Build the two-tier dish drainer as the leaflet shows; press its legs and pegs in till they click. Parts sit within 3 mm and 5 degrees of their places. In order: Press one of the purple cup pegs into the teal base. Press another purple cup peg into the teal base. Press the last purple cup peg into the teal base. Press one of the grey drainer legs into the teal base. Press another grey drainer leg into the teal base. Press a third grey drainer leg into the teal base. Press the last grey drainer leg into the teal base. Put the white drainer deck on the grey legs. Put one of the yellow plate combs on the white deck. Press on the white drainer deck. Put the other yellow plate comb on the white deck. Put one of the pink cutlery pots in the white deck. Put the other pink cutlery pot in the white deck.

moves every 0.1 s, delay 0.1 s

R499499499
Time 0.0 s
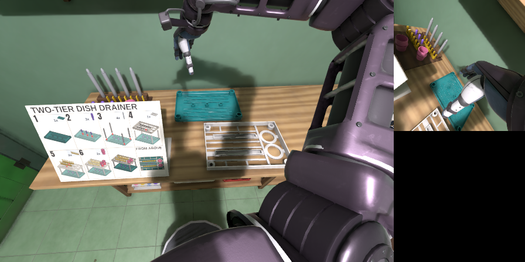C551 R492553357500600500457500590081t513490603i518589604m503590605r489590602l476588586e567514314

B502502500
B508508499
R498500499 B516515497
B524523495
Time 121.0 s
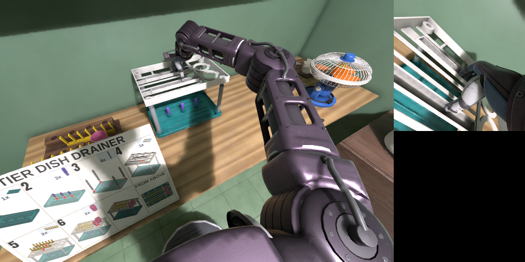C551 R482586396500600501455500589067t513499604i518578606m503579605r490579602l477575592e543545330

R500503498
R499503498501500499500
R499503498
R499503498
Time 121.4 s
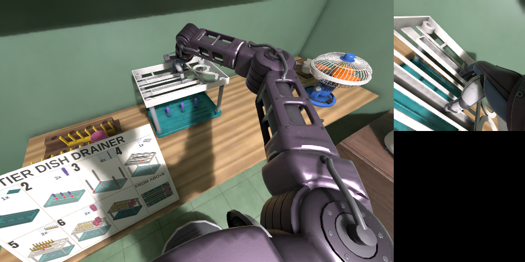C551 R482588396501600501455499589067t513499604i518578606m503579605r490579602l477575592e543546330

R500503498
R500503498
R500503498
R500503498
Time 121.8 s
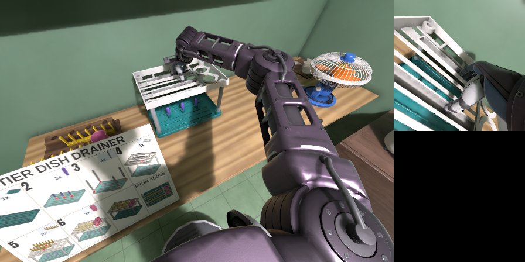C551 R482589396501600501455499589067t513499604i518578606m503579605r490579602l477575592e544546330

R500503499
R500502499
hold
R499500498
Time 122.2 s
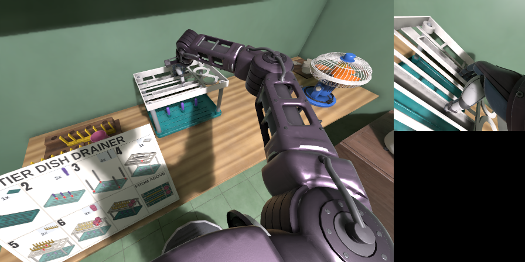C551 R482591396501600502455499589067t513499604i518578606m503579605r490579602l477575592e544547330

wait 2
R500501498t500514501i500493501m500495500r500498500
Rt500499500i500499500m500499500r500499500
Rt500498500i500502500m500502500r500502500l500502499
Rt500497500i500503500m500504500r500504500l500504499
Rt500498500i500503500
Rr500502500
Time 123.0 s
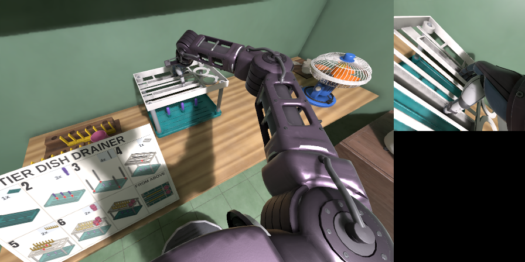C551 R482591396501600502455499589073t513496604i518582605m503581605r489582602l477576591e544547331

R499497499
R499492499t500499500
R498483498m500502500l500502499
R496474495500501500500t500501500m500501500l500506498
R491467489500502500500t500513500i500488500m501487500r500489500l500488501
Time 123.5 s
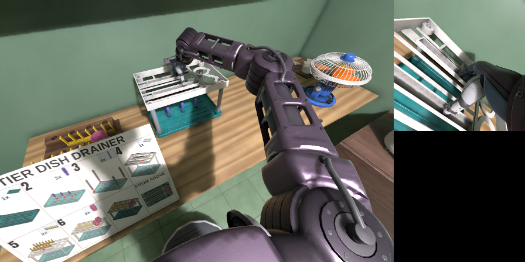C551 R482589396501600501455499589076t513494604i518583605m503583605r489583602l477577591e543546330

R483464481500504500500t500513500m501487500l500488501e493478498
R476465472500506501500t500512500i500490500m500488500r500489500l500488501e492475497
R470470464500507501500t500512500i500489500m500488500r500488500
R468480460500508500500t500504500i500498500m500499500r500493500l500502500e487476495
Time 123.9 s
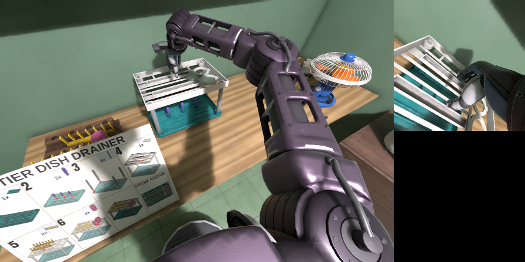C551 R475574388500600501461499592050t513508604i518570606m503570605r489571602l477565592e541536329

R468491459500507500500t501512499i500494499m500497500r500494500l500500499e483475495
R473503464499506500500t500503500i500496500m500496500r500497500l500498500e484480495
R479513471499504500500t500503500m500495500e487489497
R487517482500503500500t500502500i500498500m500499500e490495498
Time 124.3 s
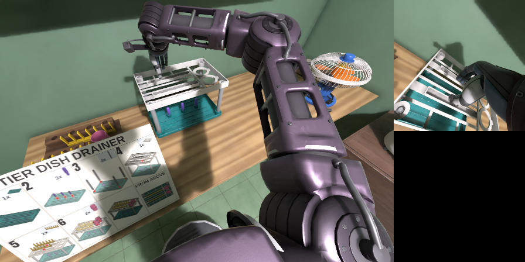C551 R465572375500600501469499595035t513517604i518564605m503565605r489564602l477565592e536530328

R493515490t501514497i500493498m500498499e494497499
R497510495t499500500i500499500m500499500e497498499
hold
Ri500503501
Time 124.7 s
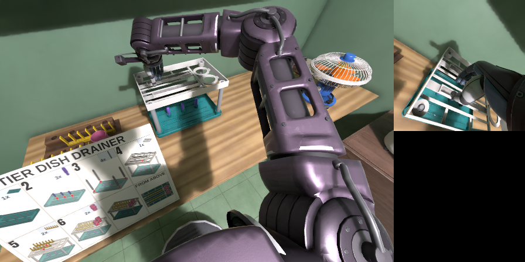C551 R461577370500600501471499596026t513522604i518559605m504562605r489563602l477563592e533528327

hold
Rt500499500
B500500501
B503503509
B508509523
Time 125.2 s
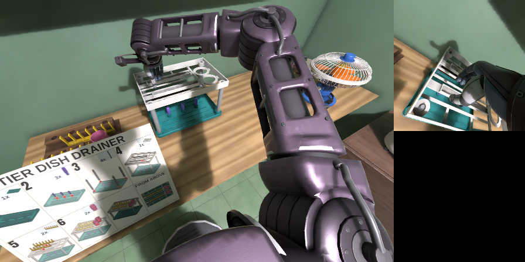C551 R461577370500600501471499596032t512517604i518561605m504562605r489563602l477563592e533528327

B514516540
B519522554
B523526565
B524529572
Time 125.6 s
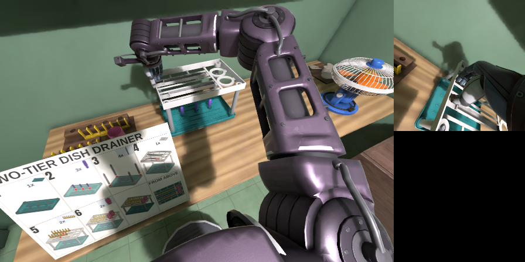C551 R460577370500600501471499596032t512517604i518561605m504562605r489563602l477563592e532528327

B524529574
B523527569
R502498497500500500500 B521524562
B517519548
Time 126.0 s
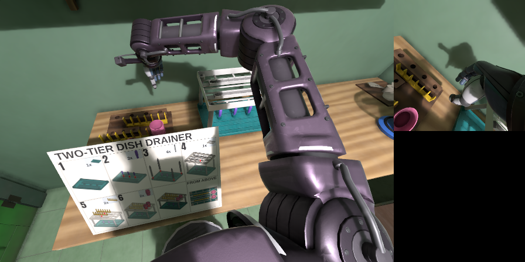C551 R461577370500600501471499596032t512517604i518561605m504562605r489563602l477563592e533527327

B511513533
B506507517
hold
hold
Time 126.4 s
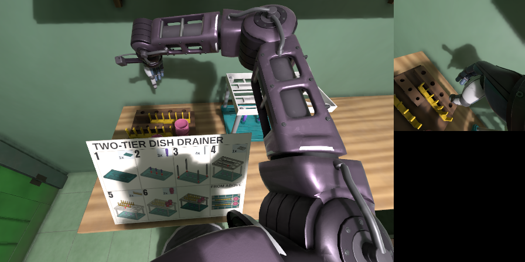C551 R462578370501600501471499596032t512517604i518561605m504562605r489563602l477563592e535527327

hold
hold
hold
hold
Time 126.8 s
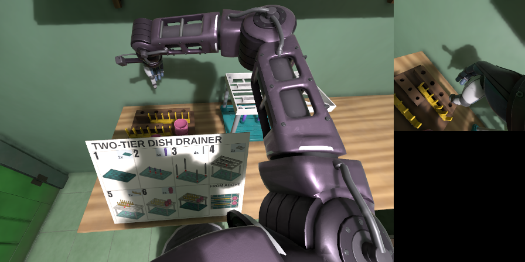C551 R461577370500600501471499596032t512517604i518561605m504562605r489563602l477563592e533528327

hold
hold
hold
hold
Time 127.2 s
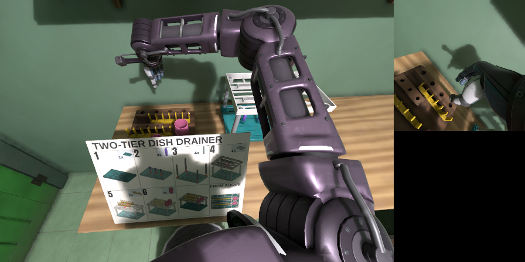C551 R461577370500600501471499596032t512517604i518561605m504562605r489563602l477563592e533528327

R498494497
R496489494
R490485487500501500500
R484488479e488486494
R479500472500502500500e482485493
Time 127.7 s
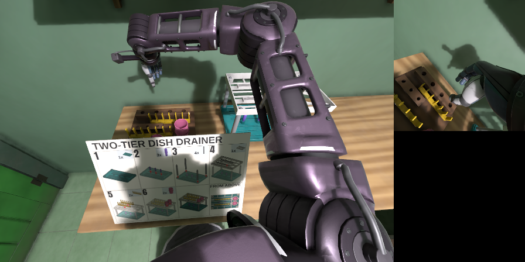C551 R460574369500600501471499596032t512517604i518561605m504562605r489563602l477563592e532526326

R477516470500502500500e479493495
R479533473500503500500
R483545478500504500500
R488554483499504500500
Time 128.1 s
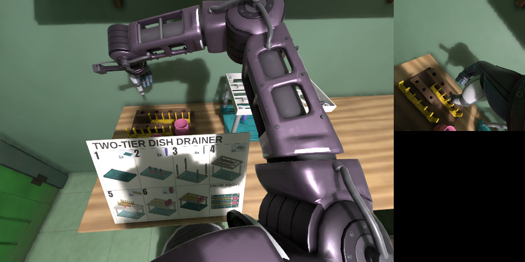C551 R452579359500600501474499597032t512517604i518561605m504562605r489563602l477563592e524523325

R490556487499504500500
R493556491500504500500
R495552494500503500500
R497546495500502501500
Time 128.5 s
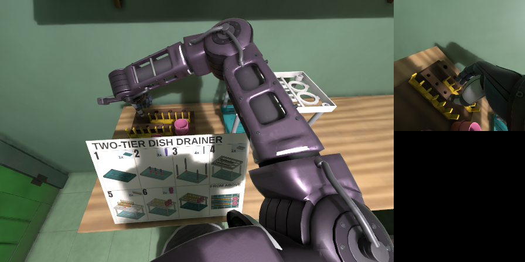C551 R448601353501600500480500598032t512517604i518561605m504562605r489563602l477563592e517534326

R498537497500502501500
R499526498
R499516498
R499508498
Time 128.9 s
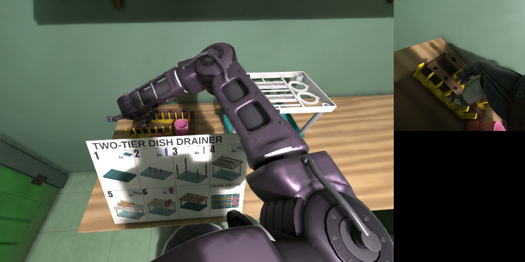C551 R447617353500600500483500598032t512517604i518561605m504562605r489563602l477563592e513544327

hold
hold
hold
R500504499
R500511499
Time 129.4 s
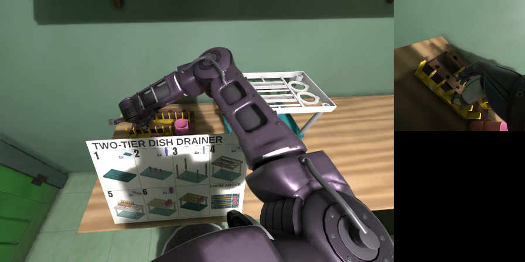C551 R447618353500600500483500598032t512517604i518561605m504562605r489563602l477563592e513545327

R500520499
R500526499
R499528499
R499527498t500505500i500494500m500495500r500494500l500496500
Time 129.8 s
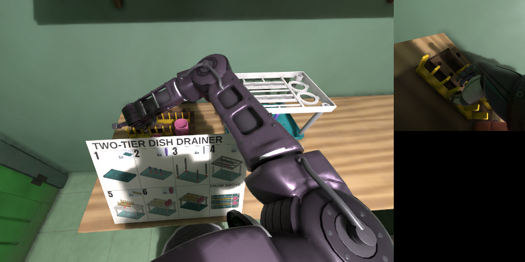C551 R447625353500600500483500598032t512517604i518561605m504562605r489563602l477563592e512549327

R500520498e502525500
R500513498i500494500m500495500r500494500l500496500e503520500
R501506500t500504500i500494500m500495500r500494500l500495500e502511500
R500503500i500494500m500495500r500494500l500495500e500504500
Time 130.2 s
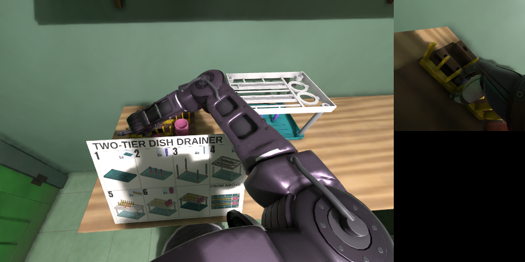C551 R447634352500600500483500598022t512522604i518556606m504557605r489557602l477560592e511558327

Rt500504500i500494500m500495500r500494500l500494500e499502500
Rt500504500i500494500m500495500r500494500l500494500
Rt500499500i500499499m500495500r500494500l500494500
R500500498m500495500r500494499l500494500
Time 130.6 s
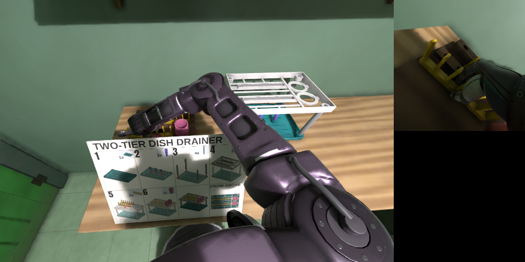C551 R447635353500600500483500598014t512524605i518551606m504551605r489549603l476553592e511559327

Rm500495500r500499499l501494500
R500500499500500499500l501495500
Rt501508498i500498499m500500499r500499500l500498499
Rt501514497i500495499m500499498r500499500
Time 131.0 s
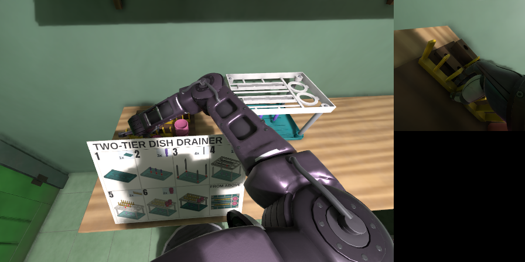C551 R447635353500600500483500598014t512521605i518550605m503547606r489546602l477545592e511559327

Rt501517496i499493498m500498498
Rt501514496m500496498r501497499
R499498498m500495498
R499494499t500513496
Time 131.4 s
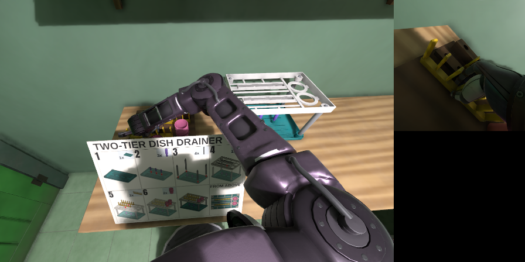C551 R447635353501600500483500598012t513525604i517549605m503548605r489546602l476545591e511559327

R499487499i500492497
R497477502r500498499
R496468505
R497459510
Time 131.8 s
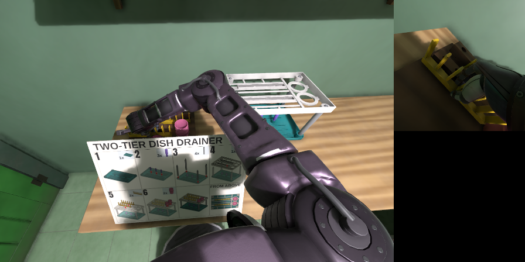C551 R447631353501600500483500598011t513524604i517549605m503547605r490545602l476545591e512556327

R501452513
R511449514
R521449514
R532454512500500499500
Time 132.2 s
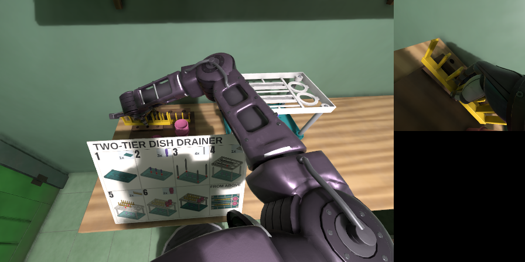C551 R447614358501600500483500598011t513524604i517549605m503547605r490545602l476545591e515546328

R540458511
R546465509
R549469508t498513496
R551473506500500499500
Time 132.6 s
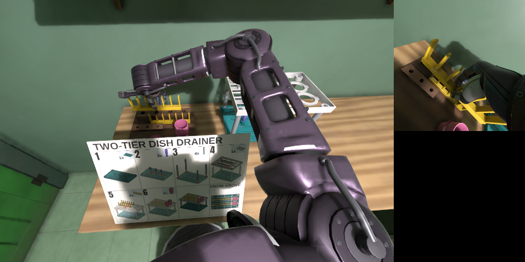C551 R464596363501600500483500598011t513524604i517549605m503547605r490545602l476545591e536534329

R553475506
R554477505500501498500
R554478505
R555479505
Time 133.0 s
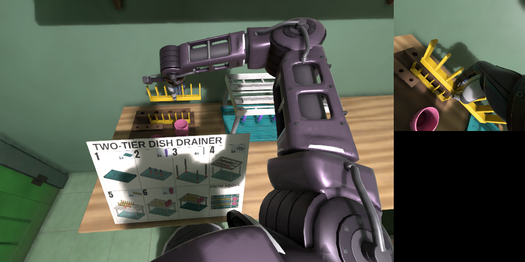C551 R482588366502600500483500599011t512524604i517549605m503547605r490545602l476545591e551531327

R555481505
R556481506
R555482506
R555483507499501499500
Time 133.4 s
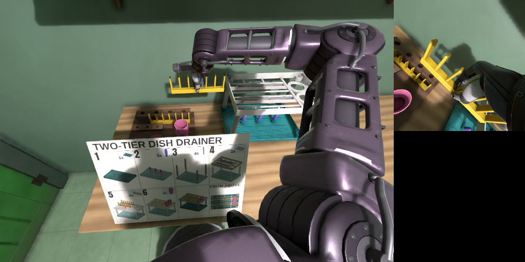C551 R504580368502600501483500599011t512524604i517549605m503547605r490546602l476545591e570532320

R555485508500501498500
R555486510
R555488512
R555491515500500499500
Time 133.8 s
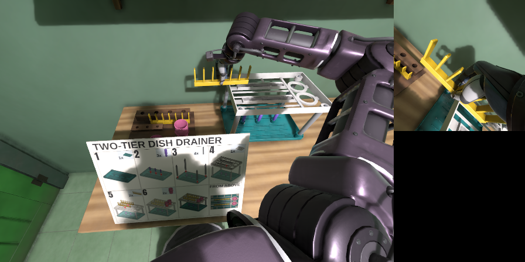C551 R529574373504600500484500599011t512524604i517549605m503547605r490546602l476545591e587537309

R554496517
R554501519
R553505520500501499500
R551510519
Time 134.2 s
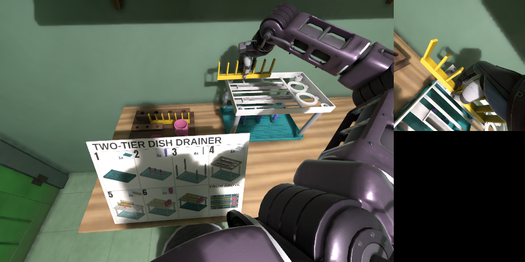C551 R550573380504600500484501599011t512524604i517549605m503547605r490546602l476545591e593542304

R546514517
R537518513
R526519510
R515517505
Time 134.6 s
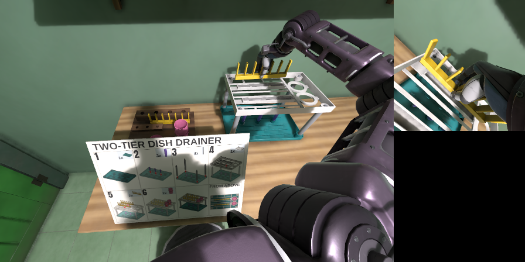C551 R566578386504600500485501599011t512524604i517549605m503547605r490546602l476545591e595545303

R506513502
R501508500
R499504499
R499502499
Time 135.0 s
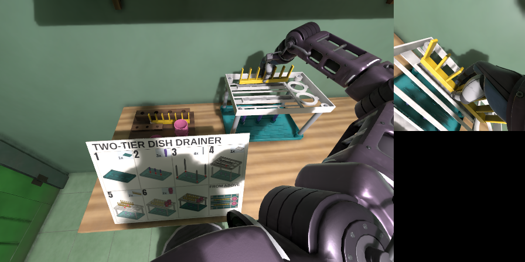C551 R570584388505600500485501599011t512524604i517549605m503547605r490546602l476545591e596546302

hold
hold
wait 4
R498500499
Rt498513497m501497499
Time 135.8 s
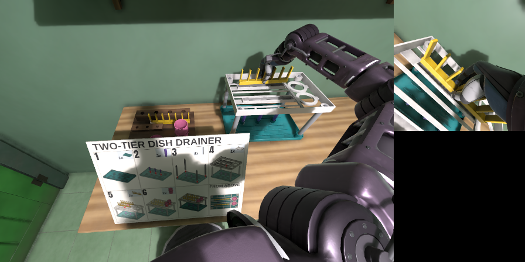C551 R570585388505600500485501599011t512524604i517549605m503547605r490546602l476545591e596546302

hold
hold
hold
hold
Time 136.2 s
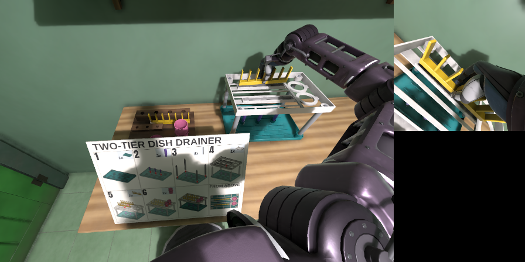C551 R570585388505600500485501599012t512524605i517549605m504548605r489546602l476545591e596546302

R500499500499499500500
R501500501498499500500
R501502501
R500503500
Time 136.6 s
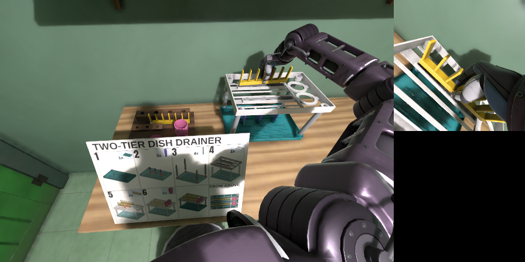C551 R570585388505600498484503599012t512524605i517549605m504548605r489546602l476545591e595546303

R499504499
R499504498
R498504498
R498504499500499501500
